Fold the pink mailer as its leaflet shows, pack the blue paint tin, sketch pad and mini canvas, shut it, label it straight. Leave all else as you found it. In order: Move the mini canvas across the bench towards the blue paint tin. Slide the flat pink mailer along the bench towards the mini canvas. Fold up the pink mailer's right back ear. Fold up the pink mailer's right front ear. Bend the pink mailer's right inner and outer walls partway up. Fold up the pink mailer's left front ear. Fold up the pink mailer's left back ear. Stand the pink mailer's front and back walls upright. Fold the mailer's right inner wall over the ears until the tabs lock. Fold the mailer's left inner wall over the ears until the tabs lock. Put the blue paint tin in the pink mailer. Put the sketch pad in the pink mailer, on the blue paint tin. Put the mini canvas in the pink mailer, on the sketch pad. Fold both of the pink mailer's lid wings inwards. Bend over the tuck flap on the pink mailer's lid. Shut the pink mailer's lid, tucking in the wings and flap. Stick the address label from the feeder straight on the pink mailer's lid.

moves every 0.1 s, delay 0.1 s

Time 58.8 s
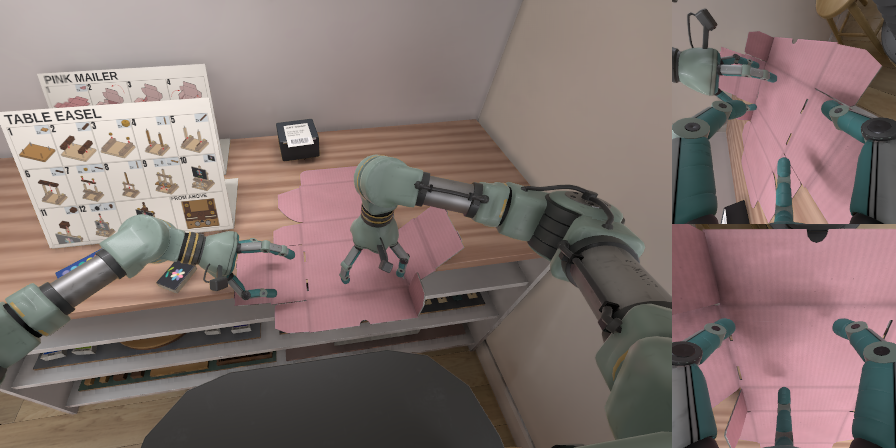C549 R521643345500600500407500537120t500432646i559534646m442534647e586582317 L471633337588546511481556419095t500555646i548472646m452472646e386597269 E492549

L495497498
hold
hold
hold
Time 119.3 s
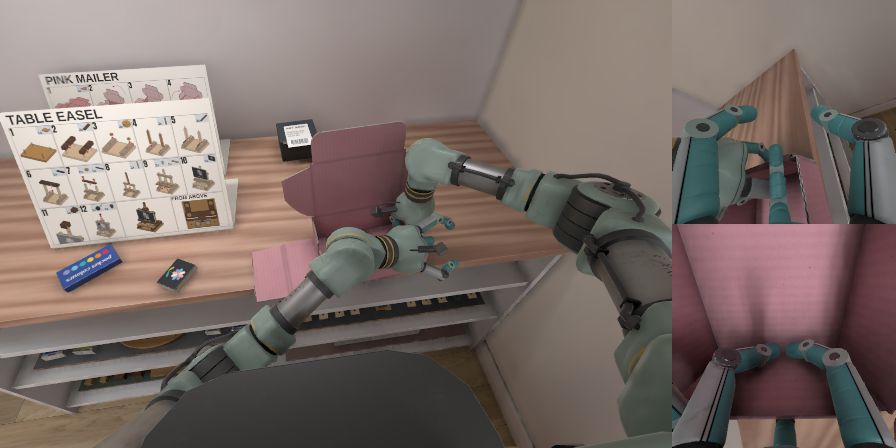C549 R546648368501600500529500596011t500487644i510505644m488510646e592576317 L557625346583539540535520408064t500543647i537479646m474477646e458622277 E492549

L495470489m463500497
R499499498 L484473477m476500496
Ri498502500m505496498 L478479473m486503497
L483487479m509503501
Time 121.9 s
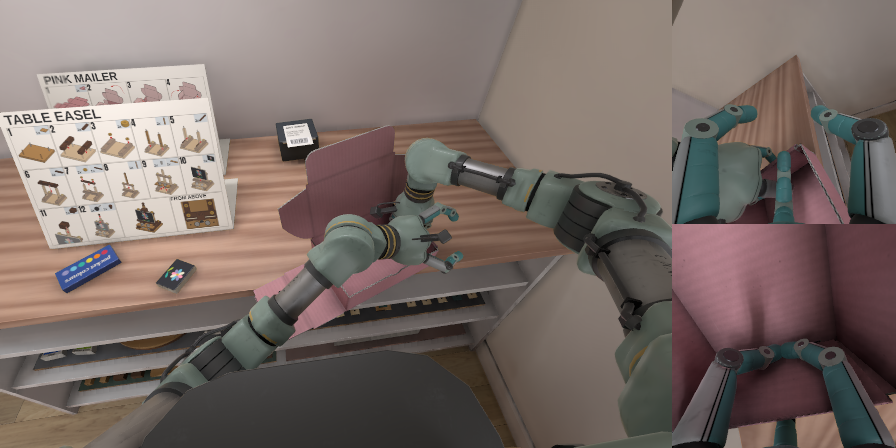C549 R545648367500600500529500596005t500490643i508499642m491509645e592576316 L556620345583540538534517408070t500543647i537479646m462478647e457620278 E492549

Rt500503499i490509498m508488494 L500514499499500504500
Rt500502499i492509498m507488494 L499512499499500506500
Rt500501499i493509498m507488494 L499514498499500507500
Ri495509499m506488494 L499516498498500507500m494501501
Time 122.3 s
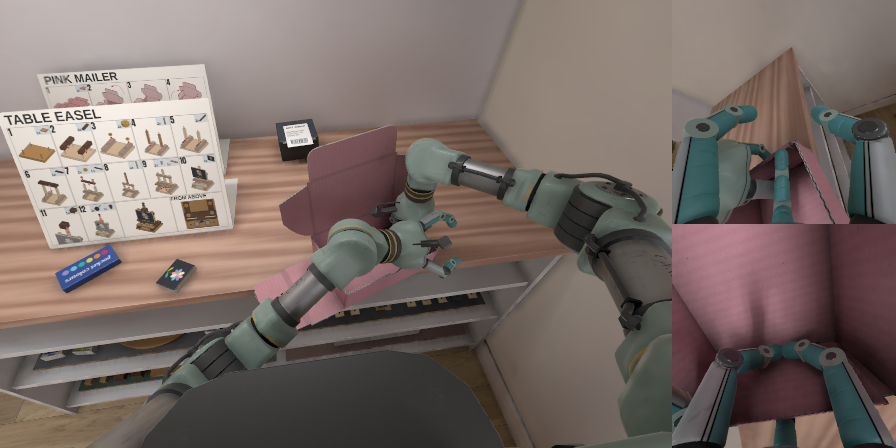C549 R545648367500600500528500596006t500490643i509501643m489510646e593576317 L557625346581544538534518408066t500543647i537479646m470478645e458620278 E492549

Rt500500499i496509500m505488495 L499516498497500506500m490499502
Rt500499500 L498514498498500502500m484501503
Ri498503500m506493496 L498510498499500497500m479502504
L497509497500500494500m475503504
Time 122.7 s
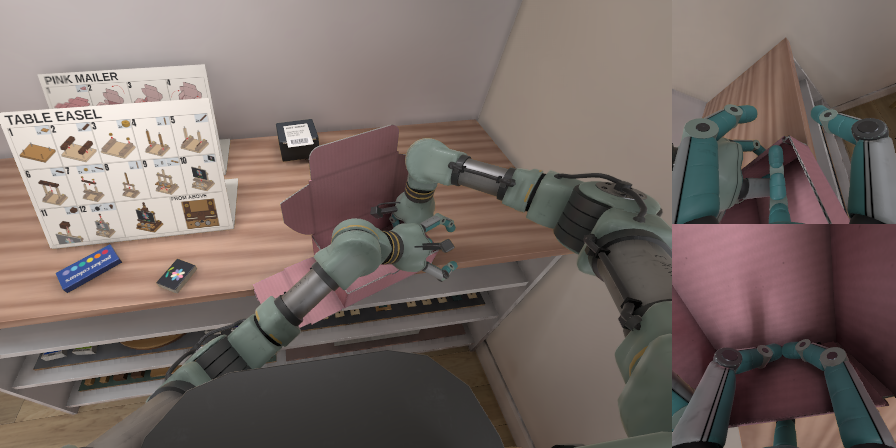C549 R545648367500600500528500596008t500489643i509501643m489510646e593576317 L557628346579548538533519407062t500543647i537479646m480476643e459619279 E492549

L497508497500500493500m472503504
L498499499502500492500m490500501
L497497498502500493500m503499500
L497497498m508499500
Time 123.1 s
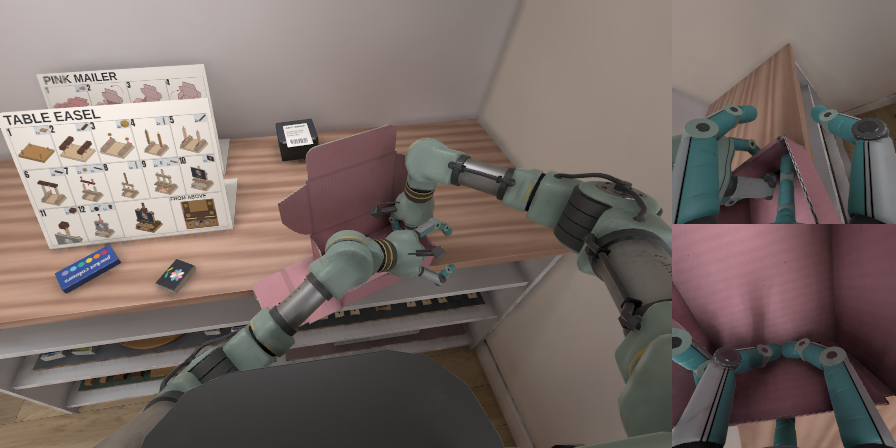C549 R545648367500600500528500596008t500488643i510500642m489510645e592576316 L556631345583541538534517408074t500543647i537479646m455479647e457622275 E492549

Rm505494497
L499498499500500499500m505500500
Ri498504500
Rt500500501 Lm504501499
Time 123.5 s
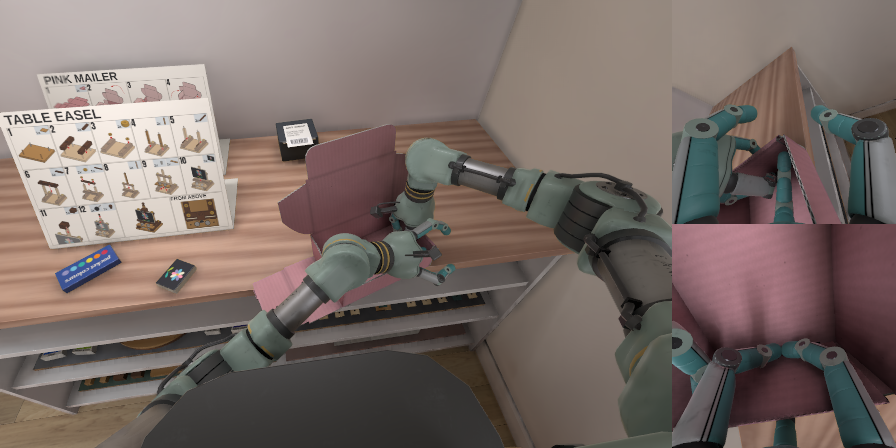C549 R545648367500600500528500596008t500488643i510500643m489510645e593576316 L555630345584538539535516408071t500543647i537479646m461478647e456623275 E492549

hold
hold
L496496498
L492493497m501500500
L490490496
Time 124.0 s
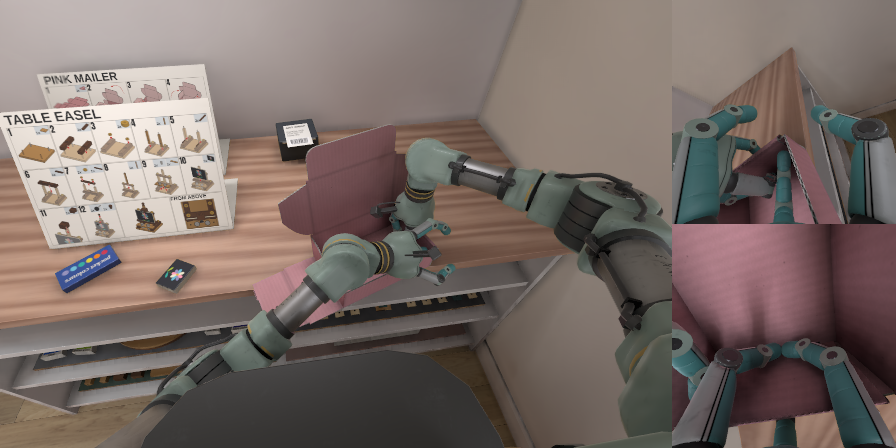C549 R545648367500600500528500596008t500488644i510500643m489510645e592576316 L555630345584538539535516408069t500543647i537479646m464479646e456623275 E492549

L490487496m499500501
L493482497
L496477499
L506473502500501501500m499500500
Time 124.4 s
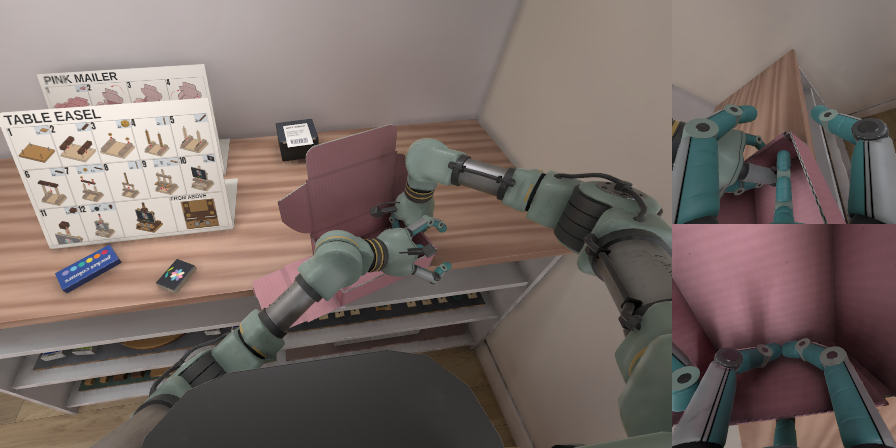C549 R545648367500600500528500596008t500488644i510500643m489510645e593576316 L552626344584538539535516408069t500543647i537479646m463479647e453623275 E492549

L513473505500502502500
L513481504
hold
L501497499
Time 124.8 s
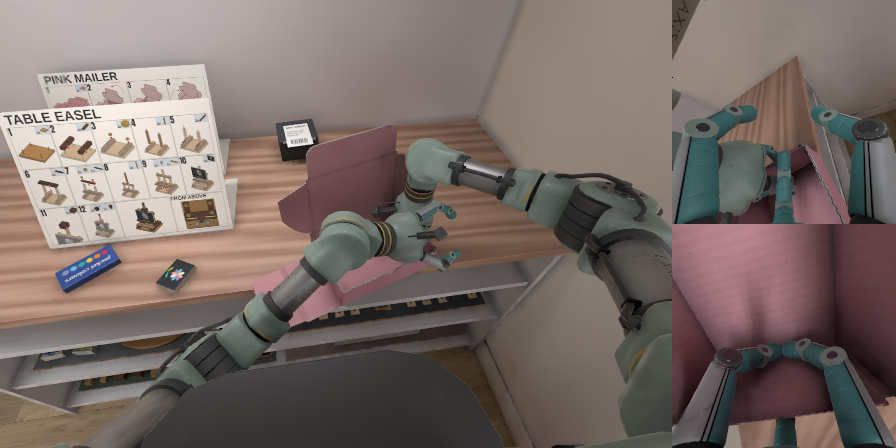C549 R545648367500600500528500596008t500488644i510500643m490510645e592576316 L555618346584539537533517407070t500543647i537479646m463479647e456619280 E492549

hold
hold
hold
Le493494508
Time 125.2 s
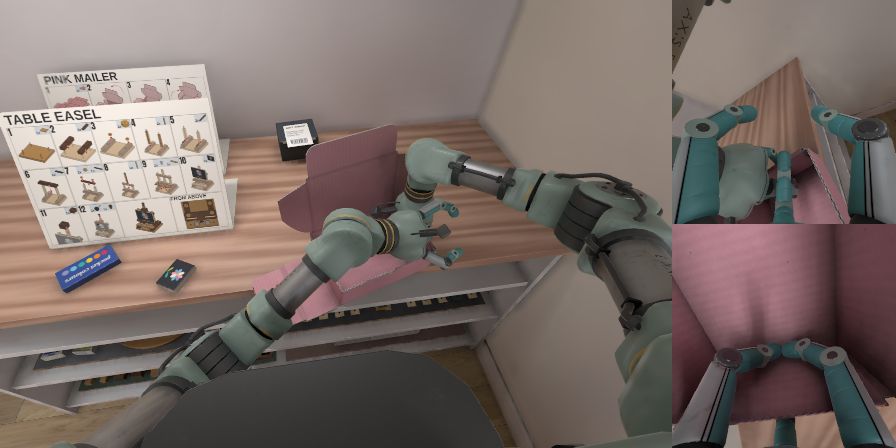C549 R545648367500600500528500596008t500488644i510500643m490510645e593576316 L556617346584540537533517407070t500543647i537479646m463479647e456618280 E492549

Le485488515
Le479483520
Le479481521
L502500501500496500500e492488513
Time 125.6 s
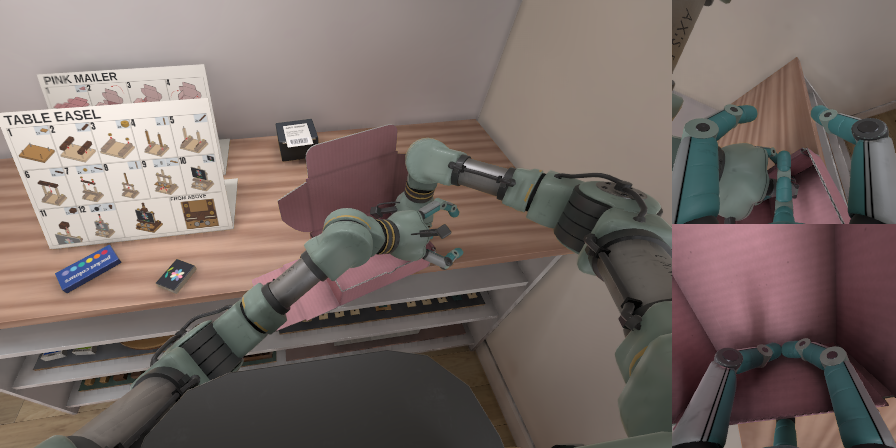C549 R545648367500600500529500596008t500488644i510500643m490510645e592576316 L556617346584540537533517407070t500543647i537479646m463479647e452616284 E492549

L509502506500490500500e511499501
L514504508500485500500e527508490
L515505509500484500500
L511507507500487500500
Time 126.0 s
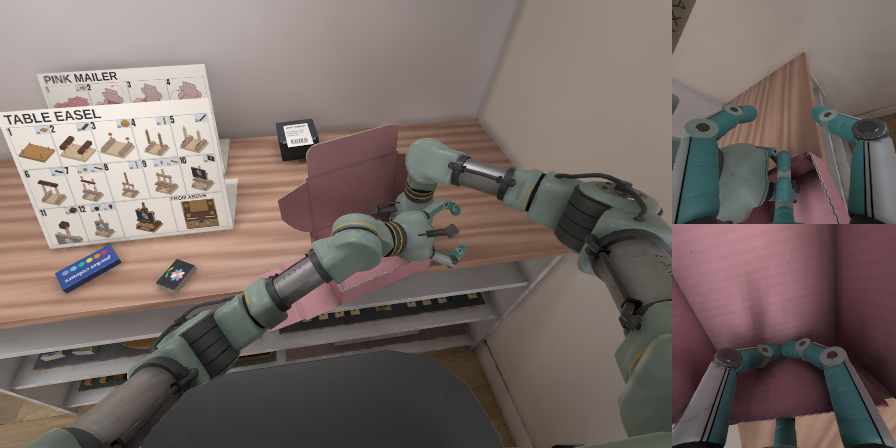C549 R545648367500600500528500596008t500488644i510500643m490510645e593576316 L559618348580540545542517411070t500543647i537479646m463479647e454614285 E492549

L505511503500492500500
L500513500
L497513498
L497512498
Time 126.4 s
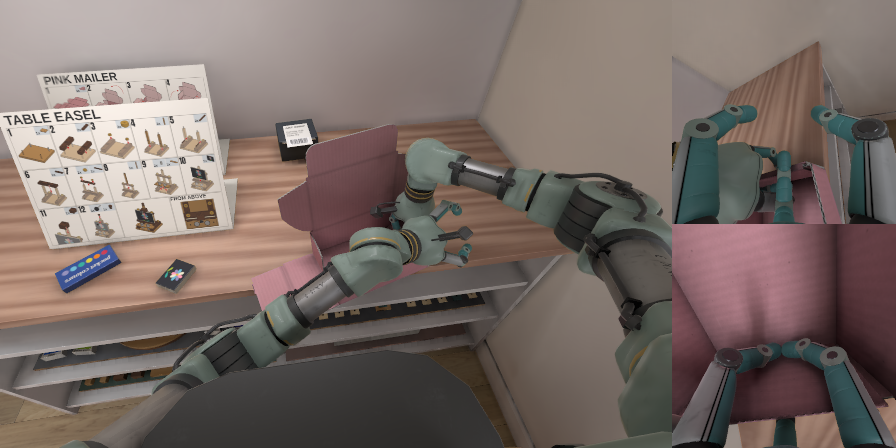C549 R545648367500600500529500596008t500488644i510500643m489510646e592576317 L561622350574540554552517416069t500543647i537479646m463479647e461618280 E492549

L497515498
L498514498m492500501
Lm488498502
L499509499m483498502
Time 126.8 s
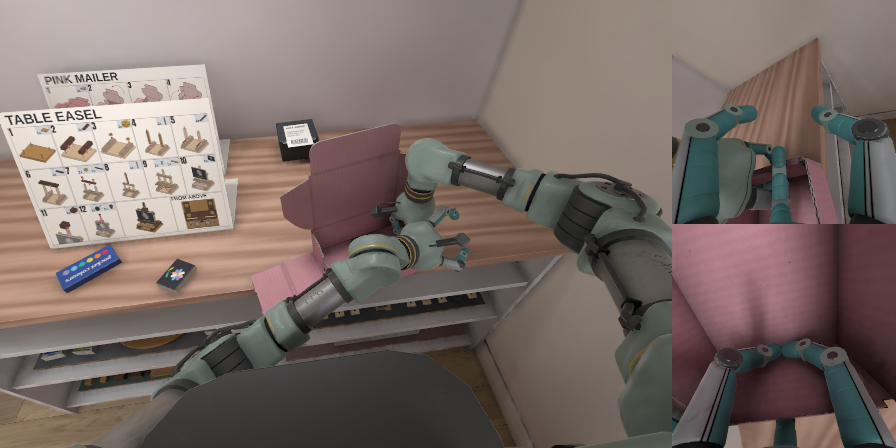C549 R545648368500600500529500596008t500488644i510501643m489510646e593576317 L561625350574539555553518417063t500543647i537479646m476477645e461619279 E492549

Lm479499503
Lm476499503
Lm473499502
L498509500498500500500m471499502
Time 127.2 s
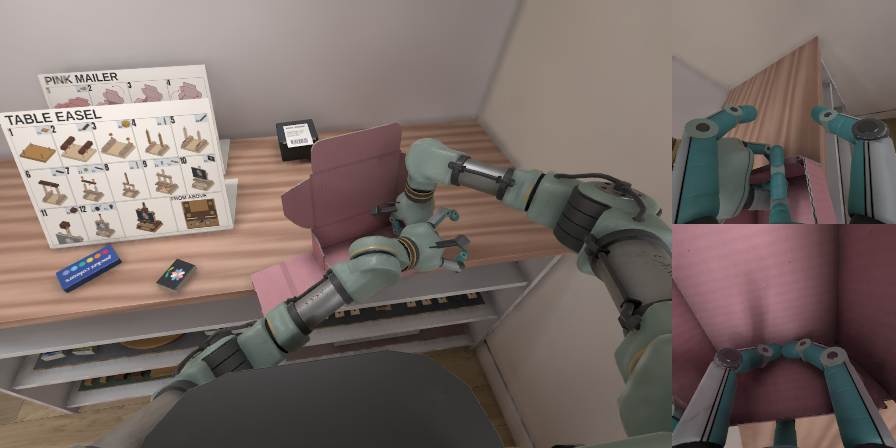C549 R545648368500600500529500596008t500488644i510501643m489510646e592576317 L561625350574539555553518417063t500543647i537479646m477476645e461619279 E492549

L498512500497500501500m468499502
L498516500496500503500m467499501
L498519500495501504500m465499501
L498521500495501504500m462499500
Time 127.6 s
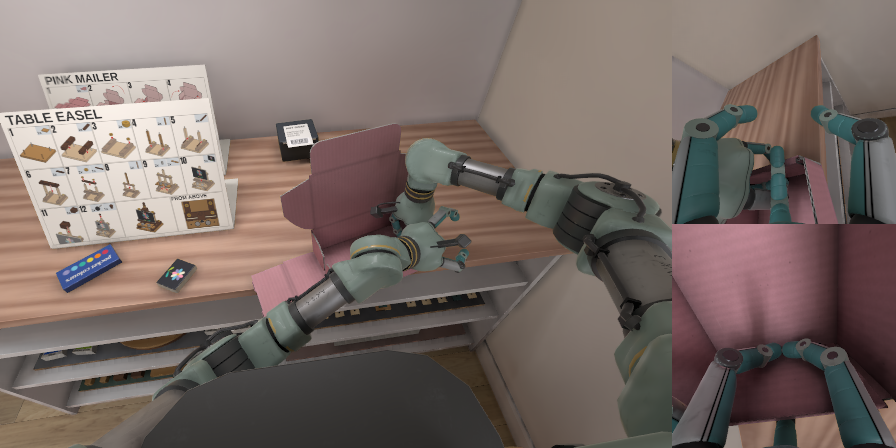C549 R546648368500600500529500596009t500488644i510501643m489510646e592576317 L561626351573541555552519417064t500543647i537479646m476476645e462619280 E492549

L498522500495500503500m459500500
L497522500495500502500m457500499
L497521500m454500499
Lm451500498
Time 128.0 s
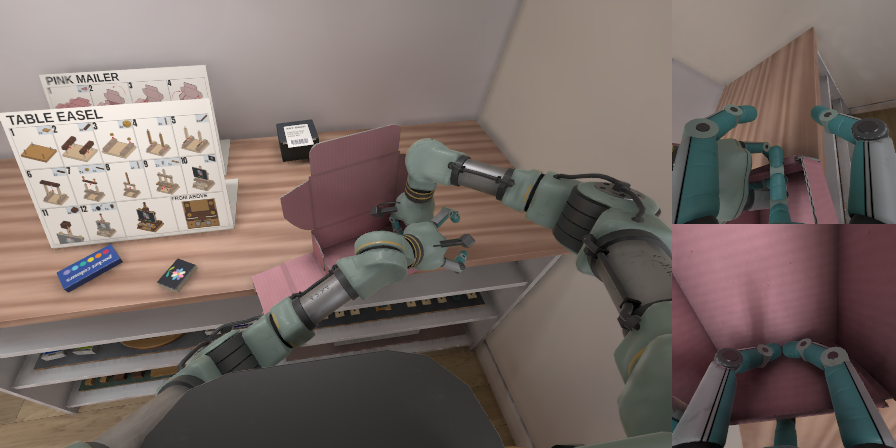C549 R546648368500600500529500596009t500488644i510502643m489511646e592576318 L561627351570546555551521417064t500543647i537479646m478475645e463617282 E492549

Lm449500497
Lm446500496
Lm445500495
Lm444500495
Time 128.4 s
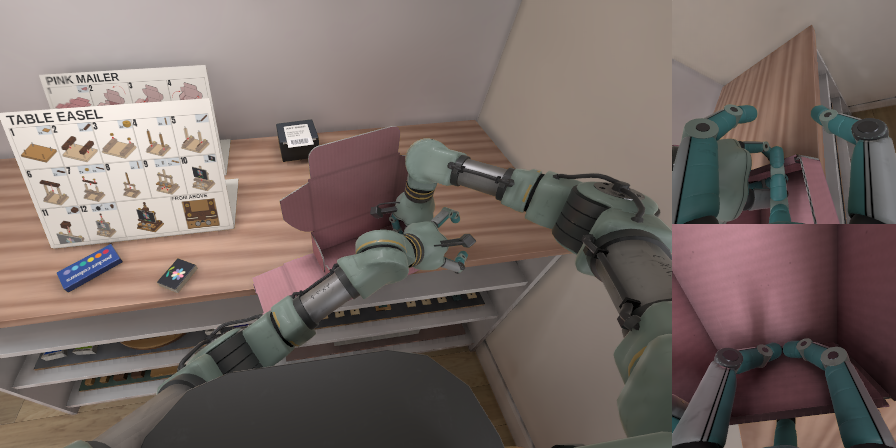C549 R546648368500600500529500596009t500488644i511502643m489511646e592576318 L561627351570546554551521417065t500543647i537479646m475475645e463617282 E492549

Lm443500494
L496517500497500496500m442500493
L496510501499500492500m441501492
L496502501499500490500m442502491
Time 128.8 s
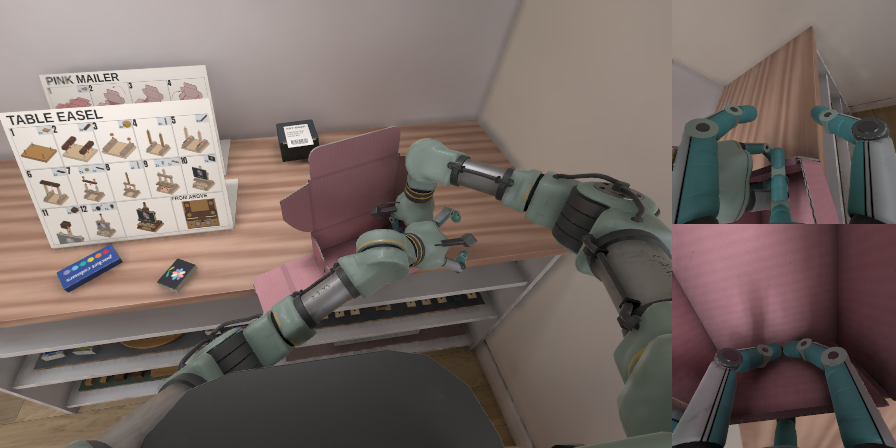C549 R545648368500600500528500596009t500488644i511502643m489511646e592576318 L562626351570546554551522417066t500543647i537479646m472475646e463617282 E492549

Rt500499500i498503500m504493497 L497496502498500492500m444503490e492501501
Ri499504501m502494498 L496489497m448503488e493499503
Rt500499500 L492481489m455503488e492500501
R500498499500502500500t500501500i498504500m503495498 L483477475m463504488
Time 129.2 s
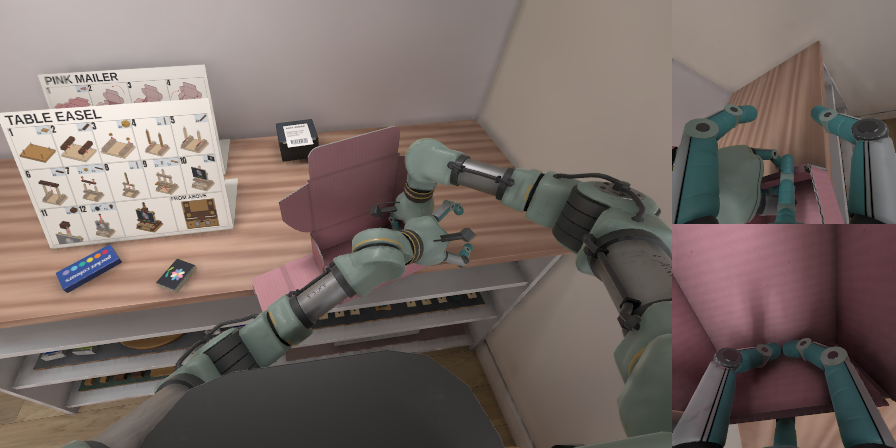C549 R545648368500600500528500596009t500487645i511501643m489509646e592576317 L562621351574539555552519417078t500543647i537479646m449479647e462617282 E492549

R501498500500504499500t500503499i497504500m505497498 L473478462m473501490
R501498500501507499500m507497497 L464482454m486500495
R501499499501508499500t500505498i497500499m511496496 L458485452m499502499
R500499498500508500500 L465489461m527503507
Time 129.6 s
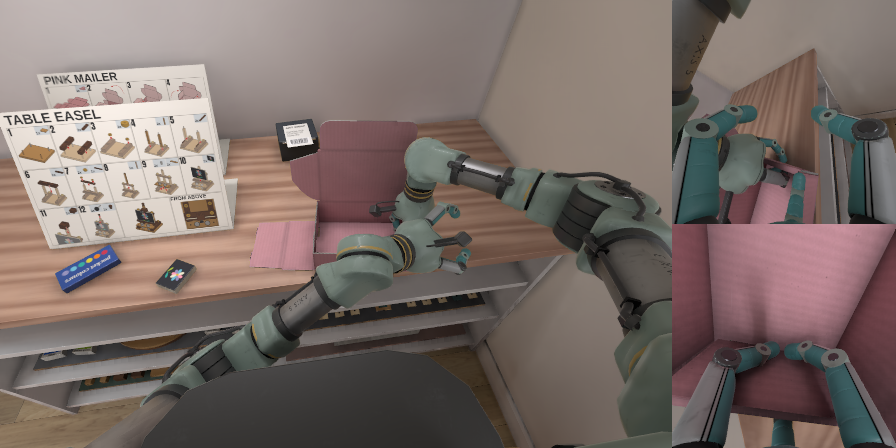C549 R545648367501600500532500595011t500486645i508504643m485507647e592576317 L554614339574540554552517416097t500543647i537479646m419478639e456622276 E492549

R500499499500508500500 L479493477m534502507
R500499499500506500500 Lm531500506
Lm522502502
R499499499500501500500 Lm515499500
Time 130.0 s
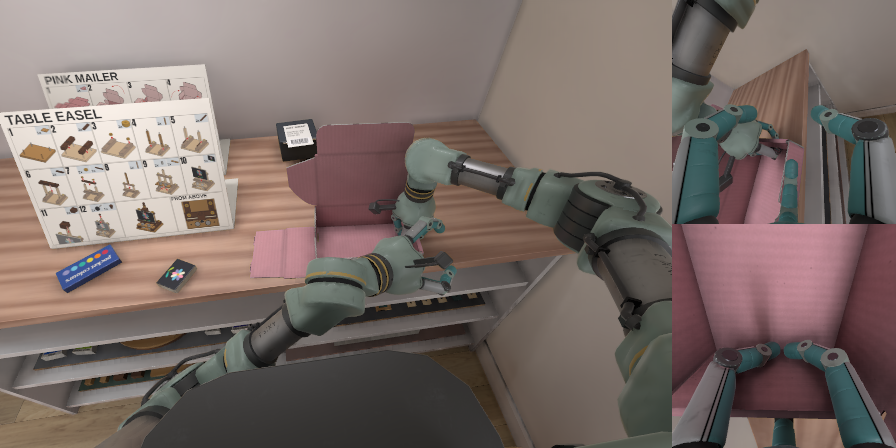C549 R545648368501600500542500591010t500486645i509503644m487507647e592575317 L545611330574540554553516417078t500543647i537479646m448480646e450626271 E492549

Lm509498500
hold
hold
R499498499500499500500 L481502491502502503500e478499502
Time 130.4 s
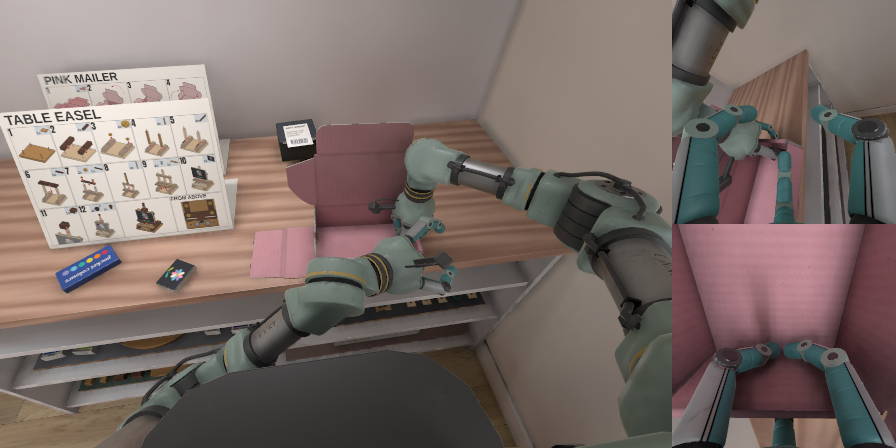C549 R545648367501600500543500590010t500486645i509503644m487507647e592575317 L545611330574540554552516416070t500543647i537479646m462479647e449626271 E492549

R499498498500497500500 L463505484503504506500e458498500
R499498498500495500500 L449507479504506508500
R499498498500494500500 L447507478503506508500
R499498498500494500500 L448508479504506508500
